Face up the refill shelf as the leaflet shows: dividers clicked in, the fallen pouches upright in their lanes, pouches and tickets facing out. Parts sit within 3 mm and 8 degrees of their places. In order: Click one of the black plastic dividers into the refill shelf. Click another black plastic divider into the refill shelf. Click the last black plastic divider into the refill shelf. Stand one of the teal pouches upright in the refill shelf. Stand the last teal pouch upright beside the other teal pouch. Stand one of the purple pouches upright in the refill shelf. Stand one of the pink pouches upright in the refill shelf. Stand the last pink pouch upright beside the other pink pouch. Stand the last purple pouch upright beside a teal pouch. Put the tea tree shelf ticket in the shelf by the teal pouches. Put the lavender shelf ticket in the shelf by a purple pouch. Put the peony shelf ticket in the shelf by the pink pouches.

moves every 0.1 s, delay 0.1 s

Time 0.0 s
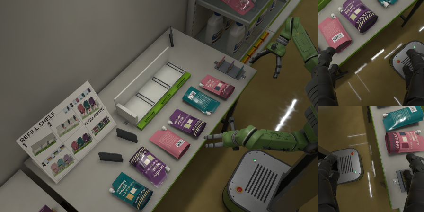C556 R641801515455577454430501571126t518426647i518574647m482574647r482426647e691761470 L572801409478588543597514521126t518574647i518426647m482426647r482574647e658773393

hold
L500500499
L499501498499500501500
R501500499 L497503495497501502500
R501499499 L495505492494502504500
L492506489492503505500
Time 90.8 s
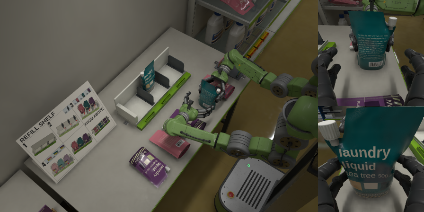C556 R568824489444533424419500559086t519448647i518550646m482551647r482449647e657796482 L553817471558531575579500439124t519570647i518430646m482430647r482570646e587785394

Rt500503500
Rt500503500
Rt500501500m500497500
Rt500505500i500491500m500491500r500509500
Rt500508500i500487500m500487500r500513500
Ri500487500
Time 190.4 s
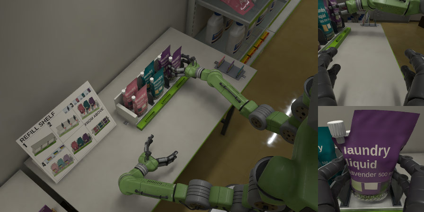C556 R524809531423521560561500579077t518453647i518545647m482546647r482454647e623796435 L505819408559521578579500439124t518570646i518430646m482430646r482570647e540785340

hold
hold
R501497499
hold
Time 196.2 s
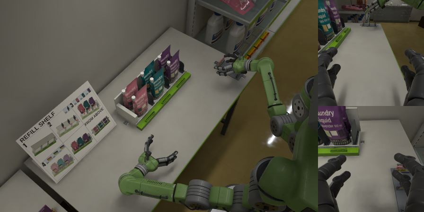C556 R592810530433553551560500580086t518447647i518549647m482549647r482451647e644794424 L505819408559521578579500439124t518570646i518430646m482430646r482570647e540785340

R562524514492500489500i500506499
R557526513493500490500
R550526512494501491500
R538521508495501493500
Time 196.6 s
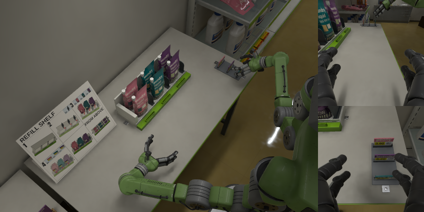C556 R618820536441568544560500580088t518448647i518552647m482551647r482449647e648791433 L505819408559521578580500439124t518570646i518430646m482430646r482570647e540785340

R526514505496501495500
R513506502498500497500
R505501500
hold
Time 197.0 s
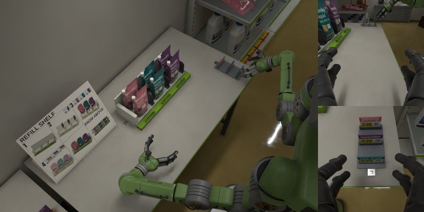C556 R630827539446574540560501580089t518448647i518552646m482551647r482449647e651790438 L505819408559521578579500439124t518570646i518430646m482430646r482570647e540785340

hold
hold
hold
R497509501
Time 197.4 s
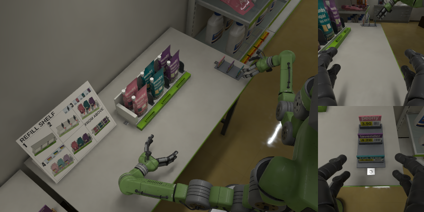C556 R630827539446574540560500580089t518448647i518552646m482551647r482449647e651790438 L505819408559521578579500439124t518570646i518430646m482430646r482570647e540785340

R493518503501501499500
R493521504
R495517504t500506500i500497500m500498500r500502500
R496516503t500512500i500491500m500492500r500508500
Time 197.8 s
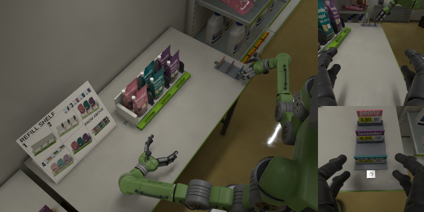C556 R628834540447575541561499579088t518448647i518552646m482551647r482449647e650792438 L505819408559521578579500439124t518570646i518430646m482430646r482570647e540785340

R496514502t500514500i500488500m500488500r500511500
R498508500t500508500i500488500m500488500r500511500
R500502499t500499500i500495500m500495500r500505500
R501500499t500491500i500501500m500495500r500505500
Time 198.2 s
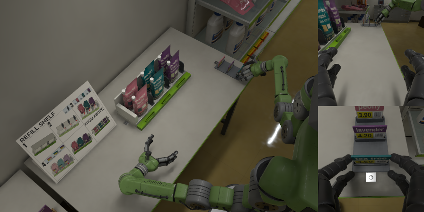C556 R626839541447574541561499579067t518459647i518542646m482541647r482458647e650793439 L505819408559521578579500439124t518570646i518430646m482430646r482570647e540785340

Rt500501500i500497500
Rt500507499i500491499m500492499r500508499
Rt500514499i500486499m500488498r500512498
Ri500486498m500488498r500511498
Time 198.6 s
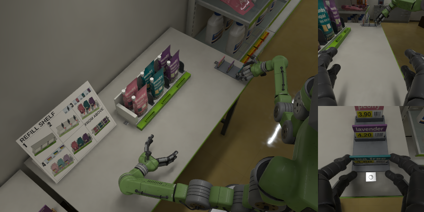C556 R626839541447574541561499579066t518458647i518540646m482534646r482465646e650793439 L505819408559521578579500439124t518570646i518430646m482430646r482570647e540785340

R500498499t500513499i500483498m500490498r500510498
R500493499i500482498m500493499r500507499
R500487499
R501483499t500510498i500485498m500501500r500500501
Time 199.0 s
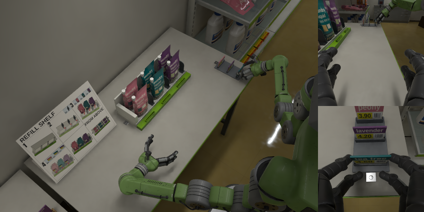C556 R626838541447574541561499579065t518459647i518540646m482523644r482476644e650793439 L505819408559521578579500439124t518570646i518430646m482430646r482570647e540785340

R501481499t500508499i500488499m500505501r500495501
R501476499t500506499i500490499m500507501r500493501
R500471499t500505500i500492500m500507502r500493501
R500473499t500506500i500491499
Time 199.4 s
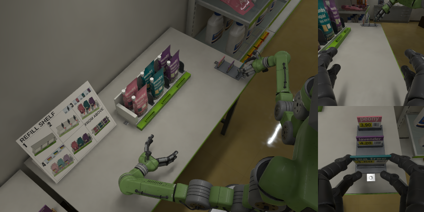C556 R626828541448574541561499579066t518459646i518540647m482527645r482473645e650791439 L505819408559521578579500439124t518570646i518430646m482430646r482570647e540785340

R500479499t500510499i500485498m500497499r500502499
R500488499t500512498i500482497m500492498r500507498
Ri500482497r500508498
hold
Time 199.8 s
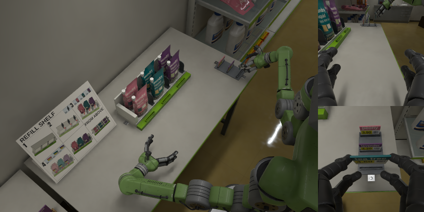C556 R626821541448574541561499579065t518459647i518540647m482525645r482474645e650788440 L505819408559521578579500439124t518570646i518430646m482430646r482570647e540785340

Rt500510499i500484498m500500501r500500501
R499499498t500507500i500489499m500505501r500494502
R489499493t500506500i500491500m500508502r500492502
R475499487t500505500i500493500m500508501r500493501
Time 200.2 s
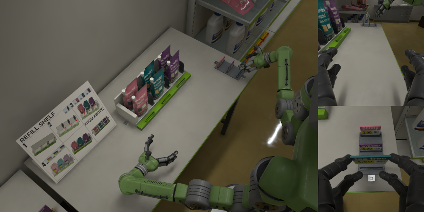C556 R626821541447574541561499579065t518459647i518540647m482524645r482476645e650788440 L505819408559521578579500439124t518570646i518430646m482430646r482570647e540785340

R461499480t500507499i500490499m500503500r500498500
R451498476t500510499i500484498m500495499r500505499
R446499473t500512498i500481497m500492498r500508498
R444499472e488506480
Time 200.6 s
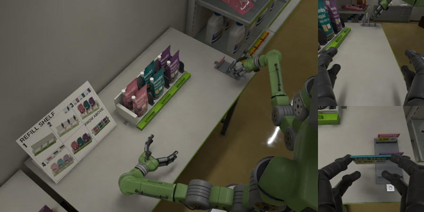C556 R611821534448575541561499579065t518459647i518541647m482529646r482471646e645790433 L505819408559521578579500439124t518570646i518430646m482430646r482570647e540785340

R444499472i500483497r500503499e489506483
R444499472499499501500t500509499i500486498m500502501r500498501e490504487
R443499472t500507500i500489499m500505502r500495502e490502490
R444499472t500506500i500491499m500507502r500493502e490501493
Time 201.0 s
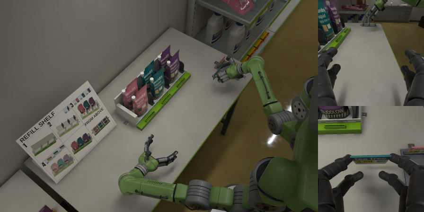C556 R584821521448575541561500579065t518459646i518540647m482524645r482476645e641792425 L505819408559521578579500439124t518570646i518430646m482430646r482570647e540785340

R444499472t500505500i500492499m500506501r500494501e489500495
R444499472t500507499i500490499m500502500r500497500e487499498
R443499472500500500500t500510499i500485498m500496499r500504499
R444499472t500512498i500482497m500492498r500507498
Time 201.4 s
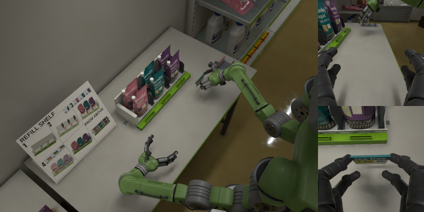C556 R559821510448575541561500579066t518459647i518541647m482529646r482470646e636792422 L505819408559521578579500439124t518570646i518430646m482430646r482570647e540785340

R444499472r500507498
R444499472m500496499r500504499
R444498472499499501500t500510499i500486498m500502500r500499500
R446499473t500507499i500489498m500505501r500495501
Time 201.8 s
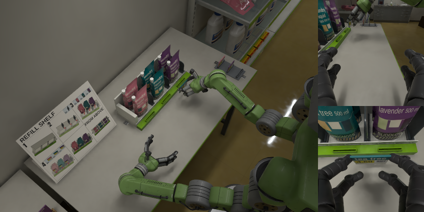C556 R535821498448575541561499579065t518459646i518540647m482522644r482477644e627790424 L505819408559521578579500439124t518570646i518430646m482430646r482570647e540785340

R454505479t500506500i500491499m500507502r500493502
R463512487t500505500i500492500m500507502r500493502
R478516496t500507500i500488499m500502501r500499501
R490516501t500511499i500483498m500494499r500506499
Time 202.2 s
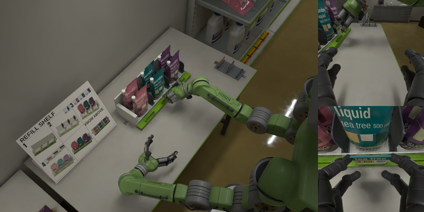C556 R516825491448575540561500579066t518459647i518541647m482529646r482470646e615788426 L505819408559521578580500439124t518570646i518430646m482430646r482570647e540785340

R498511502t500512499i500482497m500492498r500508498
Ri500482497
R502500501t500511499i500485498m500499500r500501500
Rt500509499i500488499m500504501r500496501
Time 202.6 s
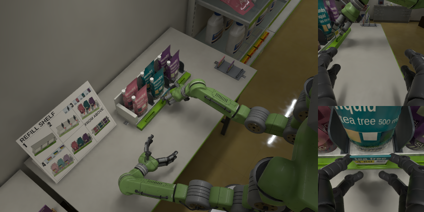C556 R514828491447575540561500580065t518459647i518540647m482523645r482477645e613789426 L505819408559521578579500439124t518570646i518430646m482430646r482570647e540785340

Rt500507499i500490499m500506501r500493501
Rt500506499i500492499m500507501r500493501
R501502500t500505500m500506501r500494501
R502507500501501501500t500508500i500487499m500499500r500501500
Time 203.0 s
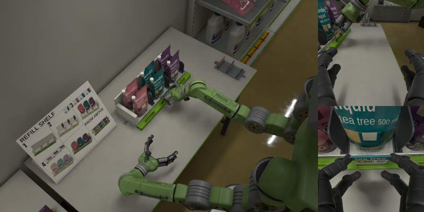C556 R514828491447575540560500580066t518459647i518541647m482528646r482471646e613789426 L505819408559521578579500439124t518570646i518430646m482430646r482570647e540785340

R502509500502501501500t500512498i500482497m500493498r500507498
R502509500t500512498i500482497m500492498r500509498
R502508500t500512498i500482497
R502508500t500511499i500484498m500499500r500501500
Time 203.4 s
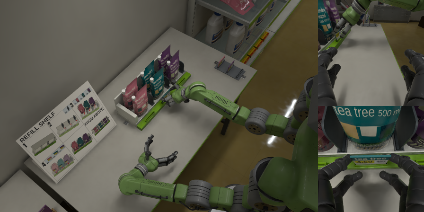C556 R514832491447574541561500579065t518459647i518540646m482523644r482476644e614790426 L505819408559521578579500439124t518570646i518430646m482430646r482570647e540785340

R501505500t500509499i500487498m500503501r500497501
Rt500507500i500489499m500506502r500494502
Rt500506499i500491499m500507501r500493501
Rt500505500i500492500m500506501r500494501
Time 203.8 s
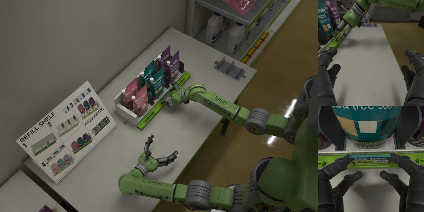C556 R514834492447574541561499579065t518459647i518540646m482526646r482473646e614791426 L505819408559521578579500439124t518570646i518430646m482430646r482570647e540785340

Rt500508500i500489499m500501500r500499500
Rt500504500i500494500m500499500r500501500
Rt500500499i500499500m500498500r500502500
Rt500499500i500501500m500499500r500501500
Rt500498500i500501500m500501500r500499500
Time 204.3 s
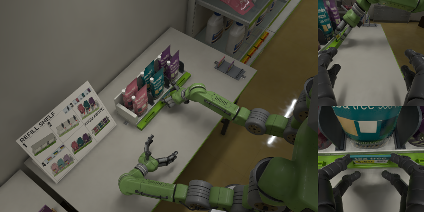C556 R515834492447574541561499579067t518458647i518541647m482528646r482471646e614791426 L505819408559521578579500439124t518570646i518430646m482430646r482570647e540785340

Rt500498500i500502500m500503500r500497500
Rt500497500i500503500m500504500r500496500
Rt500492500i500508500m500513500r500487500
Rt500488500i500512500m500521501r500479501
Rt500492500i500509500
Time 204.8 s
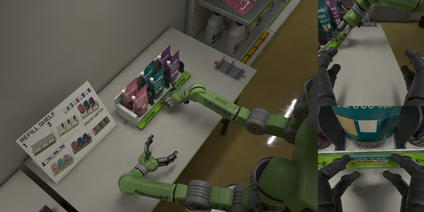C556 R515834492447574541561499579073t518455647i518544647m482531646r482468646e614791426 L505819408559521578579500439124t518570646i518430646m482430646r482570647e540785340

Rt500498500i500503500
Rt500502500
hold
hold
hold
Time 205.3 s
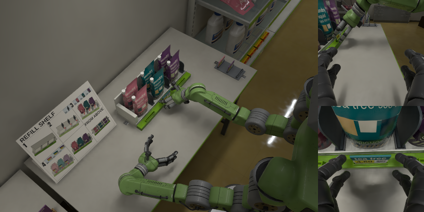C556 R514834492447574541561500579090t518447647i518553647m482551647r482449647e614791426 L505819408559521578579500439124t518570646i518430646m482430646r482570647e540785340

R504496498
R508489494
R512483491
R514481490
R517479488
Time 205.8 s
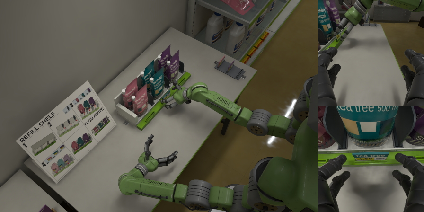C556 R517830489447574541561500579089t518448647i518552647m482551647r482449647e617791424 L505819408559521578579500439124t518570646i518430646m482430646r482570647e540785340

R519476486
R518477487
R515481489
R509487493
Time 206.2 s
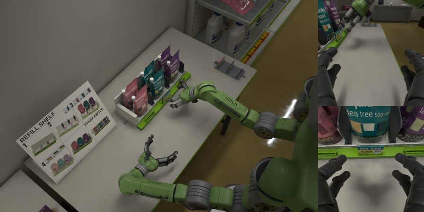C556 R524821484447574542561499579089t518448647i518552647m482551647r482449647e623790420 L505819408559521578579500439124t518570646i518430646m482430646r482570647e540785340

R504494497
hold
hold
R512500508
